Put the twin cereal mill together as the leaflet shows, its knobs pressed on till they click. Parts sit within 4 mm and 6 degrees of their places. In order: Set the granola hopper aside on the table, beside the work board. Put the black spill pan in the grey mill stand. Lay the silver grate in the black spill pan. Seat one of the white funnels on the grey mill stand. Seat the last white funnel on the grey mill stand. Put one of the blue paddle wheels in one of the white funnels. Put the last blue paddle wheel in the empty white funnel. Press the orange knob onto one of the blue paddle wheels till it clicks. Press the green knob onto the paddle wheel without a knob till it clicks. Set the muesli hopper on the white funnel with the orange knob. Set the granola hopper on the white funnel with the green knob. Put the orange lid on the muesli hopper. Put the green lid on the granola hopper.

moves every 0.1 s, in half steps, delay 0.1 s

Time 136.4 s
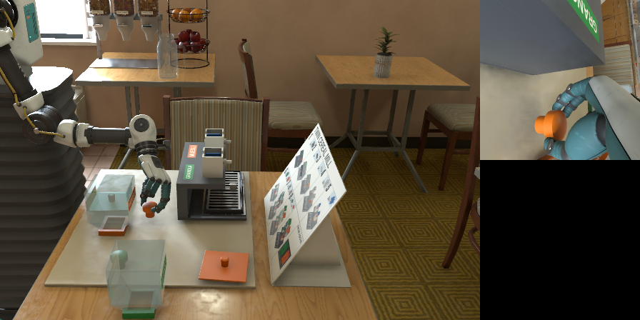C525 R440671547471590467581505441035t515523624i524573625m506573625r490541557l478541552e355628585

R511494484536486501500r500502499
R511496484535486499500t502520495i499489498m500491497
R511498484535486497500
R511498484536488494500t502521494m500490497
R511498484537490490500
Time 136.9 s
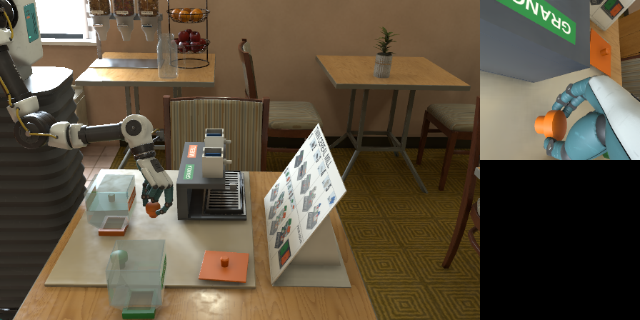C525 R443671543474596493587520456035t515523624i524573625m506573625r490543556l478542550e356626570

R511498484536492488500
R511500482535494486500t502522494i498488498
R513498481535496484500
R513500481534498482500
R512500479534500481500
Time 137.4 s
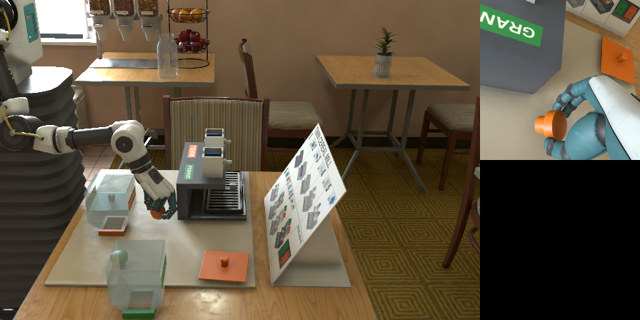C525 R448672539485596522592522468035t515523624i523573626m506573625r490543556l478542550e353621553

R511502477533502479500
R513500477530504475500
R515500476529508474500t502521494i499489497m500491497
R515502474527510474500
R514504472525512475500
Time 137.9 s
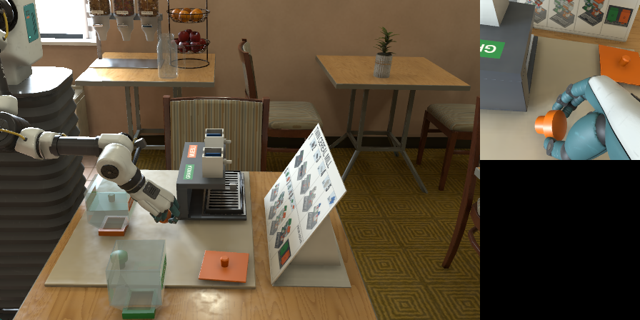C525 R452672534505588547595511470035t515523624i524573625m506573625r490543556l478542550e350616543

R513504475524512475500
R512506479522510478500t502524493i499487498m500489497
R510510484515508482500
R508514491511506488500
R503510497i498487497
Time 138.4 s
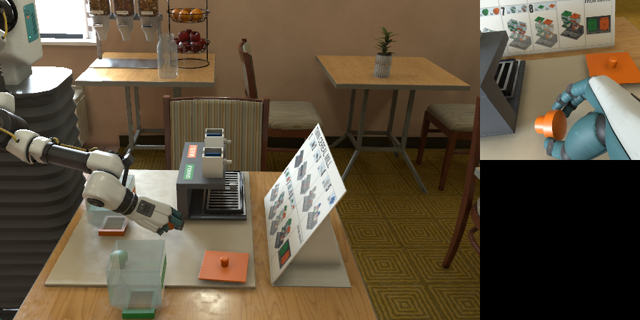C525 R456675528525576561593499463035t515523624i524573626m507573625r490543556l478542550e352613540

Rt502522494i498488497
hold
Rt502521494m499490497
Ri499489498m499491497
hold
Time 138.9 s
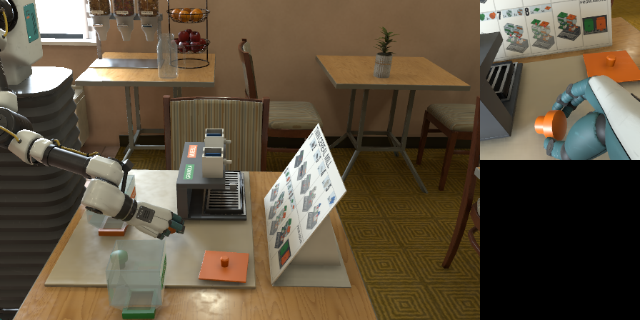C525 R457676528526574562593499462035t515523624i524573625m506573625r490543556l478542550e353613540

R497500503
R497510505498500501500
R497516505
R497514503498500501500
R496508501t501511498i499494499m500495499
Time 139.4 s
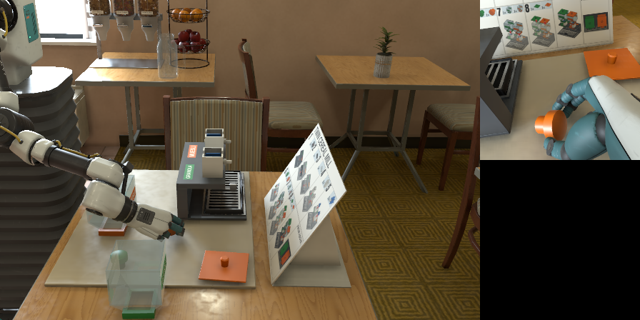C525 R456679528526575561593499462035t515523624i524573626m506573625r490543556l478542550e355613541

Rt499500500i500499500m500499500
Rt499498500i500502500m500502500
Rt499496500i500504500m500504500
Rt500489500i500510500m500510500r500499502l500499501
Rr500497503l501498505
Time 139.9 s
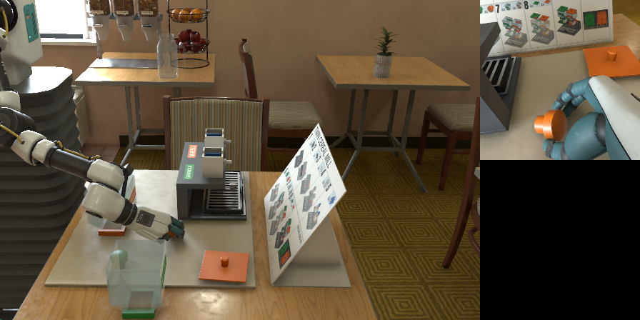C525 R456680528526575561593499462042t515520624i524577626m506576625r490543556l478542550e355613542

Rt500493500i500504500m500504500r500498506l500498504
Rr500499504l501498506
R499492503495500504500r500500503l500499504
R499486504487500506500r500500502l500500504
R500480506480498509500r500500502l500500502
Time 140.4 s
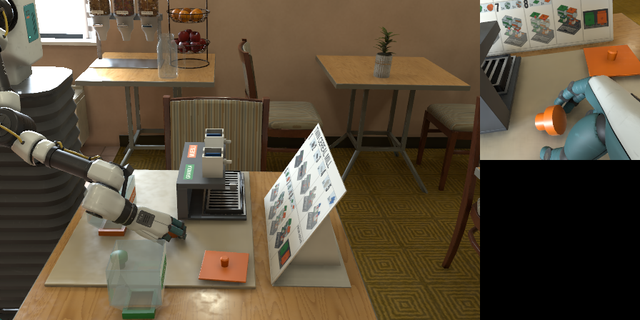C525 R456680528525577559593500462057t515511624i524583626m506582625r490540562l479539558e354614542

R501474508470498512500r500500502
R503474510466500511500r500500502
R503478510464500512500r500500502
R502486508465500514500m501500500
R502488506463500514500
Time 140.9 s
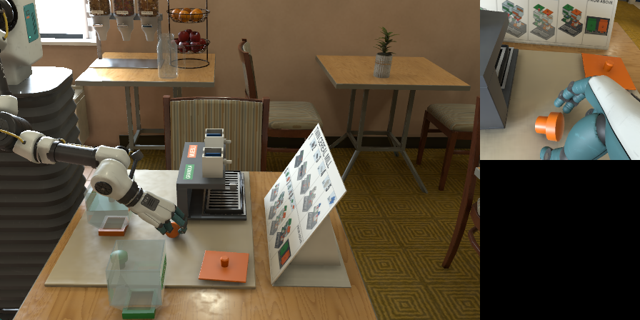C525 R457675529516592537593499463057t515511624i524583626m506582625r491540565l478539559e352618547

R502492508463498514500
R502492508463498514500
R502494508465498514500
R501494508465500514500
R502494508463500514500
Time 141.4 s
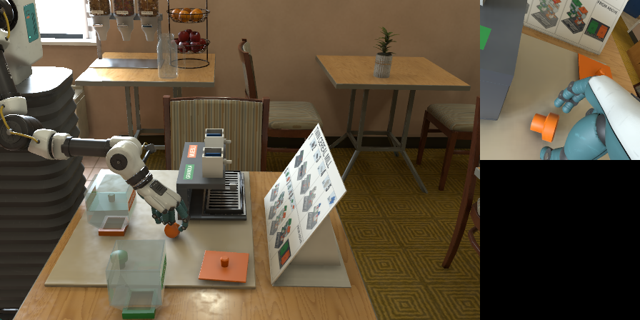C525 R457675529503600506593499464057t515511624i524583626m507582625r491540566l479539559e356622558

R502494508463500514500
R502496508465498514500
R502496508466498513500
R500496506472500511500
R500496506479500507500
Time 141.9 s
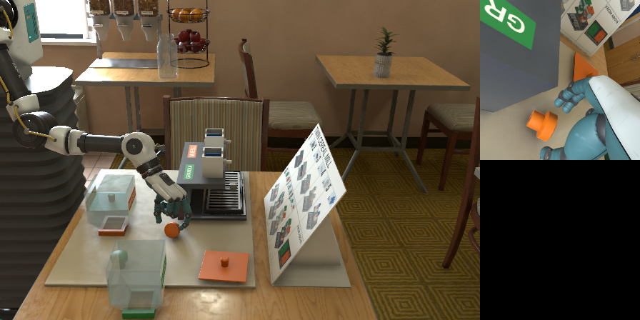C525 R457674529491597476594500465057t515511624i524583626m507582625r491540566l479539559e362623569

R499496503487500504500
hold
hold
hold
R500508500500494500500
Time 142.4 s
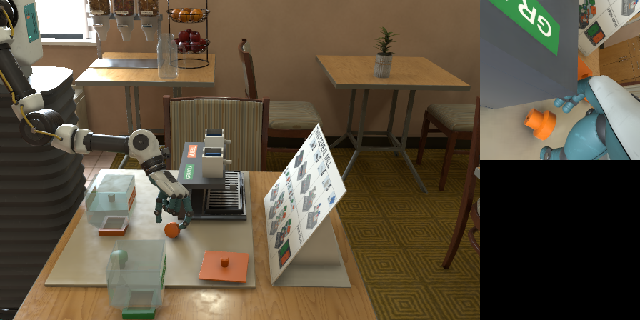C525 R457674529488594468593500464057t515511624i524583626m507582625r491540566l479539559e363623570

R502520499499490498500
R502524499499492498500
R500520500
R500510500
R499502503
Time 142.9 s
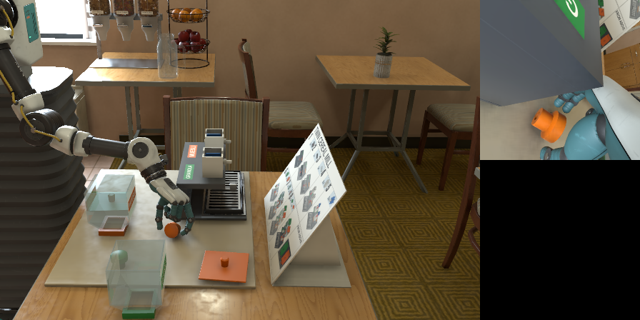C525 R458680529490594468595500469057t515511624i524583626m507582625r491540566l479539559e363623570

R499496503
Rt500506500i500494500m500494500
Rt500512500i500488500m500488500
Rt500512500i500488500m500488500
Rt500504500i500498500m500498500
Rt501516497i499493498m499494498r500500498l500500499
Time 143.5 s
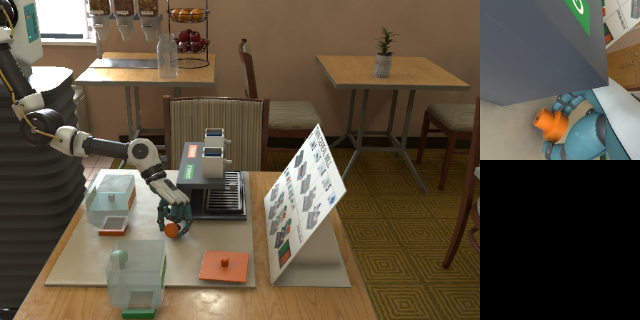C525 R458680529490594468595499469038t515519625i524573626m507572625r491540566l479539559e363623570

Rt503530491i498486496m499488495r500500497l501500497
Rt503535488i498482495m499483494
Rt503530489m500487495r500500497l501501497
Rt503530490i498480495m500486496r500500497l501501498
Rt504526492i498482496m500488497l500500498
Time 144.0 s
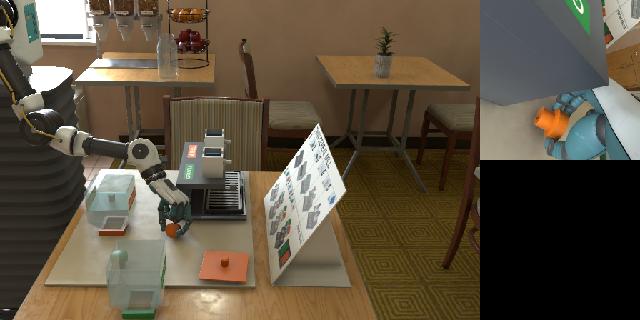C525 R458680529490594468595499469033t514524624i524573625m506570624r491540562l479540556e363623570

Rt503523493i498485497m500489497r499500497l500500498
R498492501t504516496i497487497m501499500l500500498
R499470498500498500500t504511498i497490498m501503501r500501497l500501498
R499446492501496502500t503508498i497491498m501504501r500501498l500501498
R505424471505490503500t502506499i498492499m501504501
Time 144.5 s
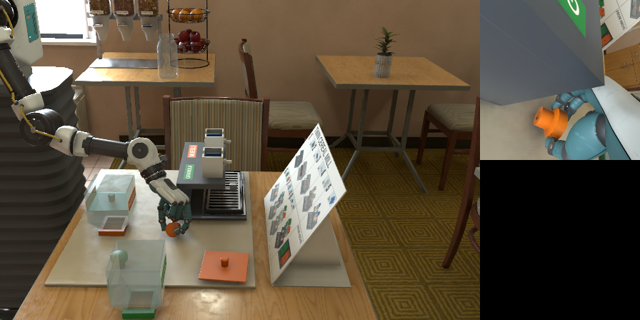C525 R458676528490594468595499470031t515524624i525575626m506566624r490540558l479540552e362623569

R510416448510484505500t501504499m501504501r500501499l500501499
R516414425515478506500t501505499i498488498m501503501
R515418417517474507500t502506499m500502501r500502499
R516420413517472507500t502509498i497487497m500501500
R518418412516472505500t502511498i497487497
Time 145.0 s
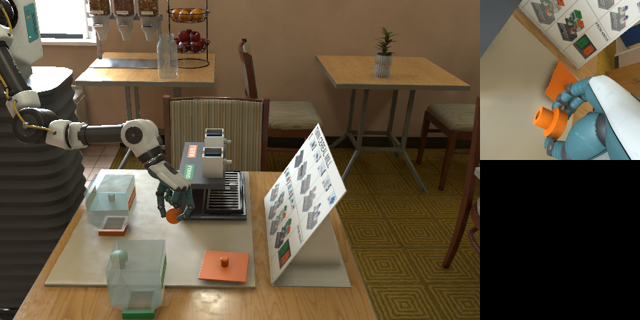C525 R461657512490597476599507487032t515524624i525574626m506567624r490542556l478541551e368612550

R517422417516474505500t502513497i497486497m501500500
R515426424515476506500t502515497
R510442442512482504500t502516497i498484497m501499501
R507458462508488504500
R501478483504492501500t502515496i498487497
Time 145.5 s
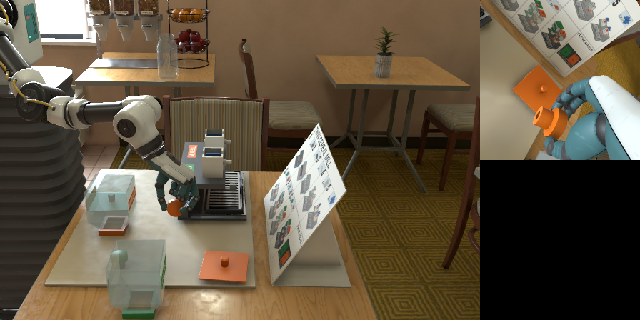C525 R466641493489599487599512508031t515524624i524574626m506566624r490543556l478542551e382590540

Rt502512497i498488497m500501500
Rt502509498i498490498m500502500
Rt502507499m500503501
hold
Rt502508499i498489498m501502501
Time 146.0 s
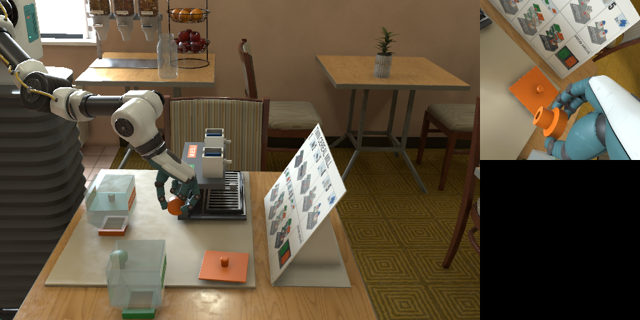C525 R466639491490599487599512511032t515524624i524575626m506567624r490543556l478542551e383588540

hold
R496494506
hold
Rt502507498i498491498
hold
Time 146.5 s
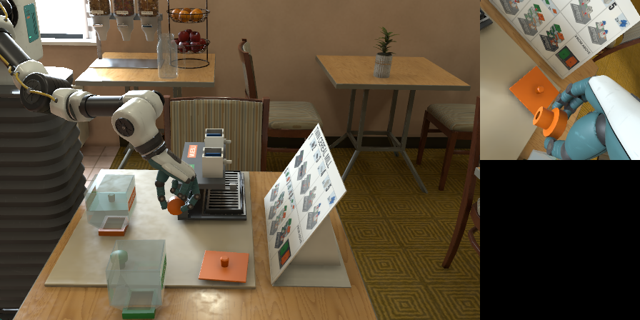C525 R466639492490599487599512511032t515524624i524574626m506567625r490543556l478542551e382589540

Rm500503501
R497496503i498488498 B499499502
Rt501508499m501502501 B498497508
Rt501509499i498487498 B495493516
B492488526
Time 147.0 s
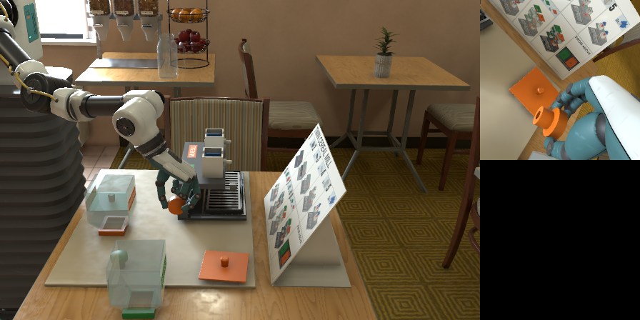C525 R467639493490599487599512512032t515523624i524574626m506567625r490543556l478542551e383589540

Rt502509498i498490498 B490484535
Rt502508498i498491498 B488481544
Rt502506499i498492499m500503501 B485477551
Rt502505499m500503500r499500501 B483474558
Rl500500501 B482470565
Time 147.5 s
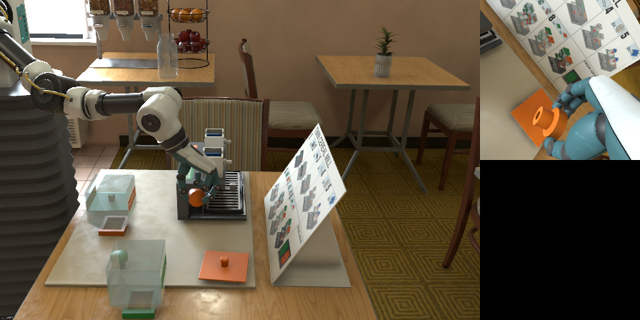C525 R481639506492599486596512527032t515523624i524575626m506567625r490543556l478542551e392589540

B481468571
Ri499490498 B479466575
Rt501506499i498489498 B478464581
Rt501507499 B477462583
Rt501508499m501502501r500500499l501500499 B477461586
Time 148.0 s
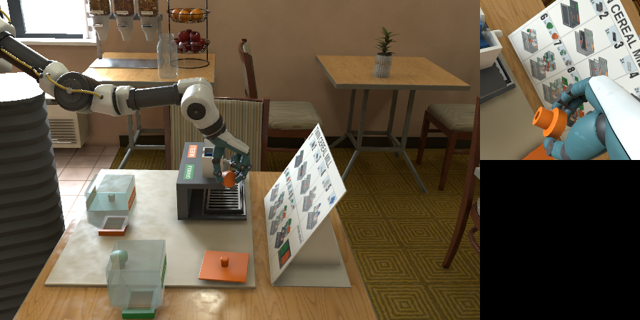C525 R500639534496599484585512551033t515523624i524574626m506567624r490543557l478542552e406589544

B477460587
B477460587
Rt501507499i499491499r500501499 B476460587
Rt501506499i499492499 B477462584
B478463582
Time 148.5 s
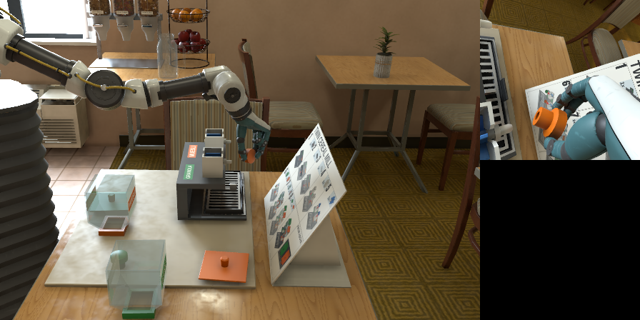C525 R512639571501599484566512575033t515523624i524574626m506567625r490543556l478542551e419589552

Rt501505499i499492498r500499501l500500501 B479465578
Rt501504499i499493498m500503500r500499502 B480467573
Rm500503501l500499502 B481469569
Ri498491498r500500502 B483471563
Rt502508498i498489498m500501500r500500501 B484475556
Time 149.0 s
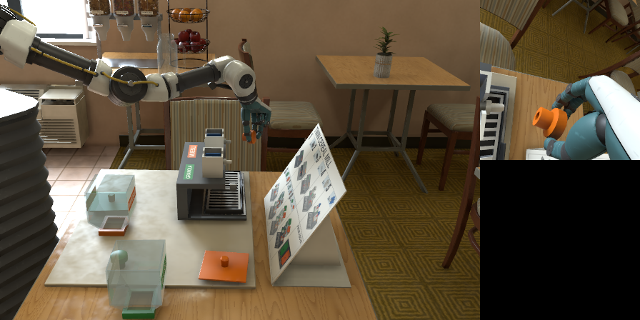C525 R513639606505599484543512589033t515523624i525574626m506568625r490542558l478541553e428589562

Rt502511498i498489498m500499500r500500499l501501499 B486478549
Rt502512498i498489498m500498499r500501498 B489483540
Rt502513498i498488498r500501498l500501498 B491486531
B493490523
Rr500500499 B496494514
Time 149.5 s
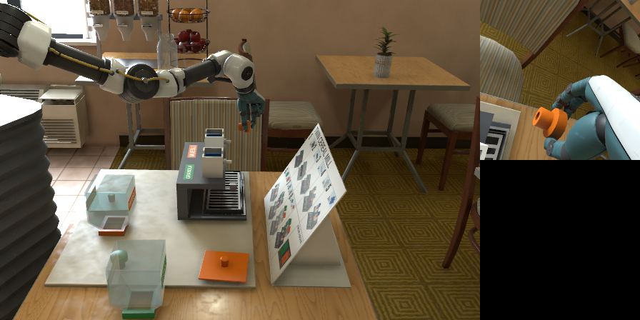C525 R509639625507599485529512595032t515523624i524573626m506567624r490543557l478542551e432589568

Rt502512497i498490498m501500500
Rt502511498i498491498
Rt502510498
Ri498489498
hold
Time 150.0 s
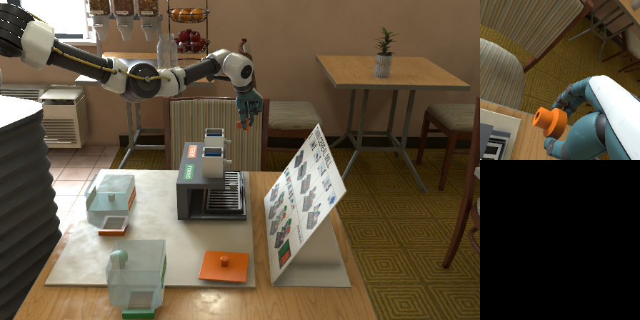C525 R508639627508599485528512595033t515523624i524574626m506568624r490543556l478542551e432589568

hold
hold
hold
R495502472499494504500
R494512443501486510500
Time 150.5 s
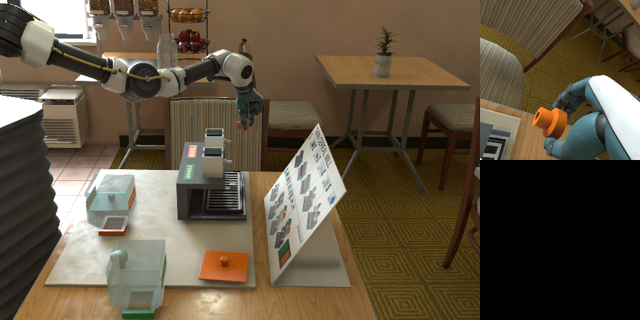C525 R508639627507599486528512595033t515523624i524574626m506568624r490543556l478542551e433589567

R495520415501480516500
R495522407502478518500
R495516420501482516500
R492510444500488513500
R493504471
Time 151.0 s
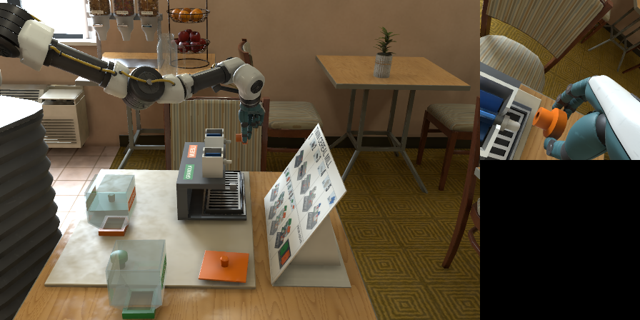C525 R508645608497599487510513599033t515523624i524574626m506568624r490543556l478542551e438588554

hold
hold
R495494497
hold
R492494496
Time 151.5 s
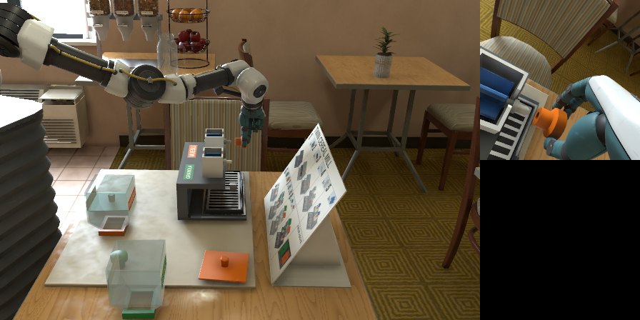C525 R507645605495599486509514599033t515523624i524574626m506568624r490543556l478542551e438588554

R486496496500498500500
R480496496
R478494497
R478494497
R480496498
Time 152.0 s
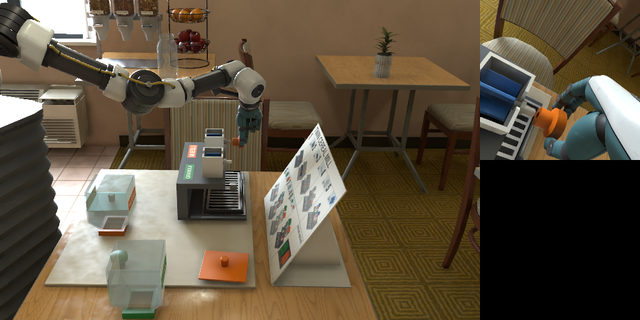C525 R504645605495599486508514599033t515523624i524574626m506568624r490543556l478542551e438591548

R482496497
hold
R493496498
hold
hold
R487496500501502502500
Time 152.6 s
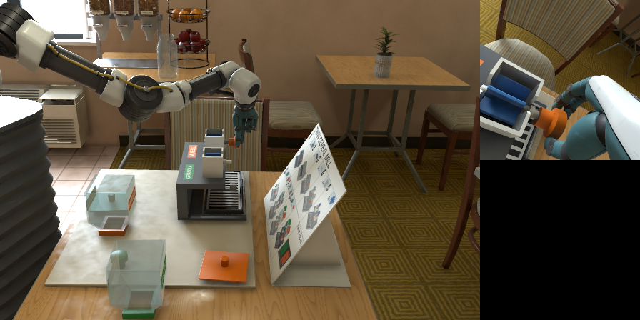C525 R502646605495599486508514599033t515523624i524574626m506568624r490543556l478542551e437593545

R479496501
R479498499499502503500
R480498498
R485498499
hold
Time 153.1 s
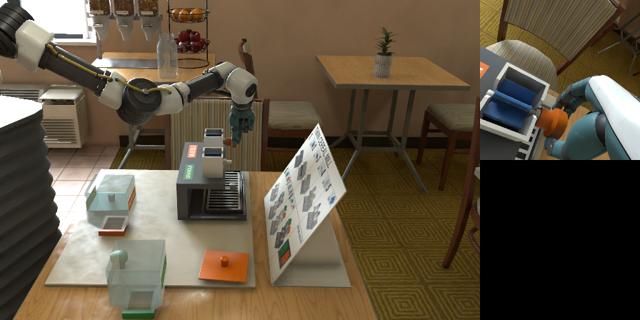C525 R499645605494599486509515598033t514523624i524574626m506568624r490543556l478542551e437594541

Rt503511498i498488498
hold
Ri499488497
R487498498i499489498
R485498499i499490498
Ri498489498
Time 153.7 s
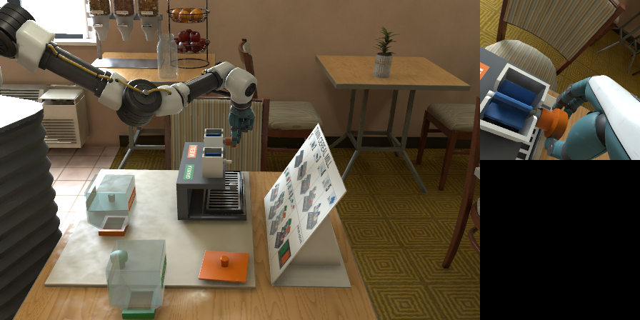C525 R499645605494599486510515598033t514523624i524574626m506568624r490543556l478542551e437594540

R485500499i498488498
hold
hold
R493502498502500506500
R499502498504502507500
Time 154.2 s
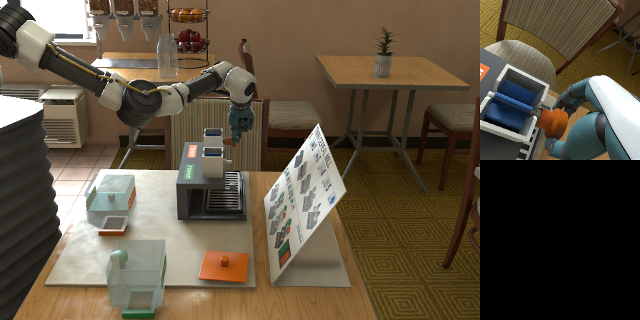C525 R499645605494599486510514598033t514523624i523574626m505568624r490543556l478542551e437594541

R501500497511502507500t504511498i499489498
R499498496518500503500
R498496494521500501500
R498496492523500501500t504510498i499490498m500500501
R498496494523500501500t503509499i499491498
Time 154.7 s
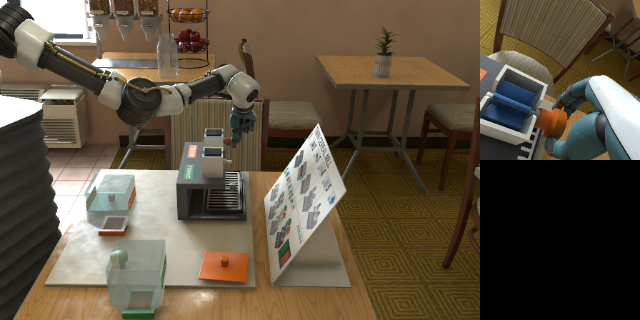C525 R499645605490599499511502599033t514523624i524573626m506568624r490543556l478542551e438592535

R496498495521500501500t503507499i499492499m500501501
R497496497521500501500i499492498
R499496496521500501500t502507499
R499498496523500499500t502506499i499493499m501502500r500500501l501500501
R498498494521500499500
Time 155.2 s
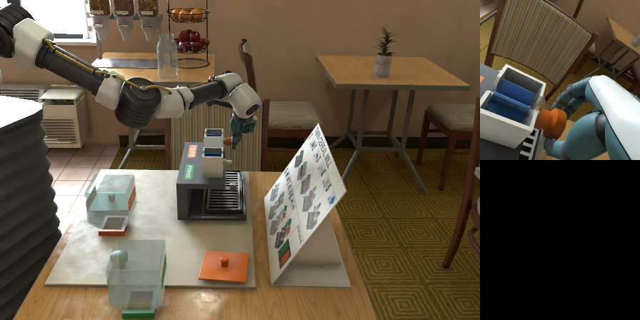C525 R500646605489598518510483598033t515522624i524574626m506568625r490543556l478542551e439589527

R501496496519500500500t502507498i498491498m501501500
R501496497515500501500t502508498i498490498
R502496499t501509498i498489498m500499500r500500499
Rt502513498i498489498m500499500l500500499
Rt502515497i498487497m500498499
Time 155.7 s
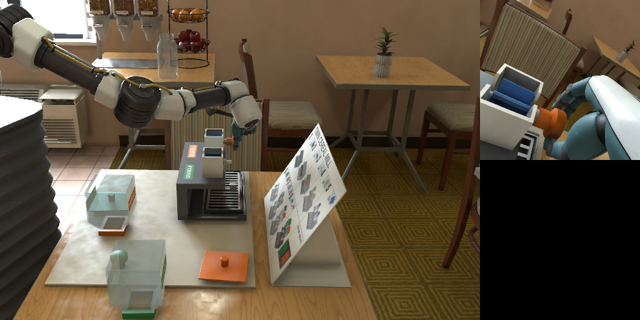C525 R501646605489595530510471595033t516522624i524573626m506568625r490543557l479542552e440588526

hold
Ri498489498m500498500
R494496500t502514497m500499500
R491496499t501510498i499492498
Rt501503500i500497500
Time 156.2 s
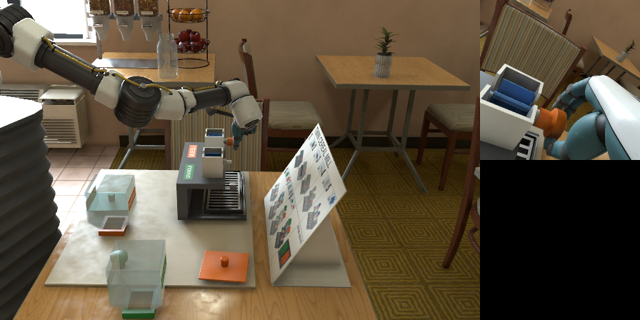C525 R501646605489595530510471595033t515523624i524573626m506568625r490543556l478542551e440588526

Rt500499500i500501500m500501500
Rt500497500i500503500m500503500
R496498499t500495500i500505500m500506500
Rt500489500i499510499m500515500r500499502l500498504
Rt500491500i499507499r500498506l500499503
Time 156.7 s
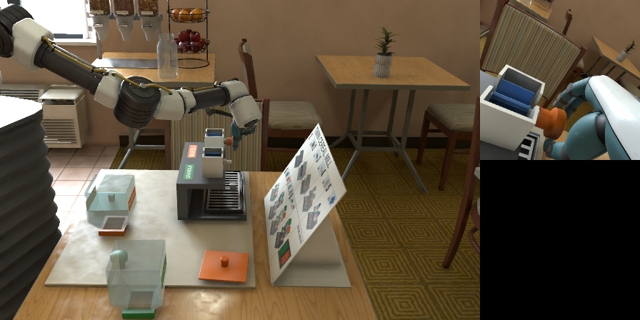C525 R500646605489595530510471595041t515519624i524578626m506572625r490543556l478542551e439588525

Ri500503499m500508500r500499505l501498506
Ri500499500r500499503
Rr500500502l500500503
R497492499r500500502l500500502
R503482495r500500502l500500502
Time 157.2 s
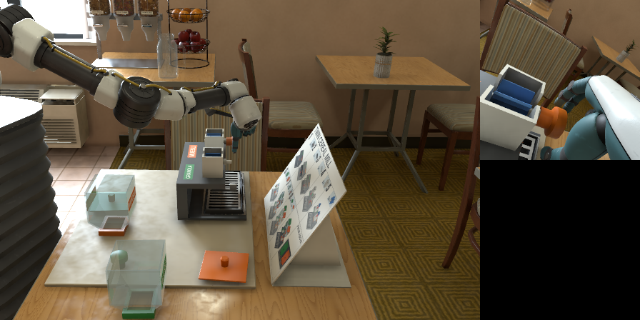C525 R500646605489595530510471595057t515511624i524582625m506583625r490541562l478540557e440588525

R508468491r500500502
R513452487r500500502
R514444485
R514450485r500499501
R509464489
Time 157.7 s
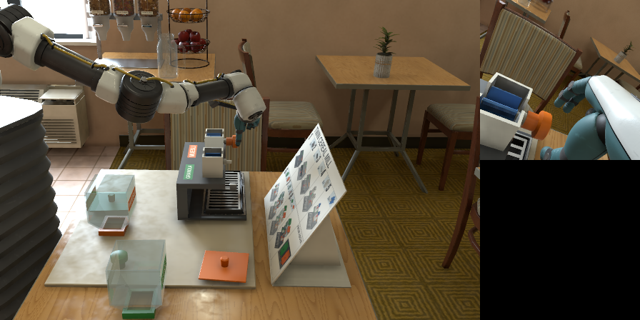C525 R504637602489595530510471595057t515511624i524582625m506583625r490541565l479539559e442582523

R502478493
hold
hold
hold
hold
B499500500
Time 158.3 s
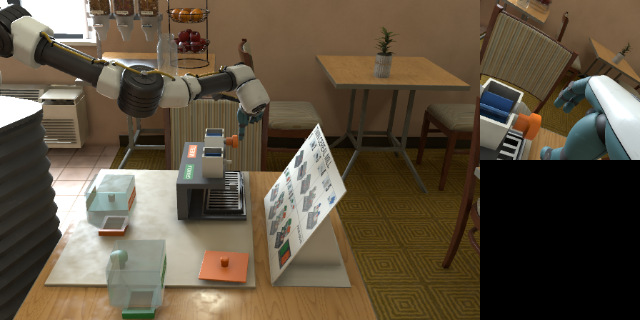C525 R505634601489595530510471595057t515511624i524582625m506583625r490540566l479539559e443581522

B492500499
B478499498
B461497497
B448496495
B441496494
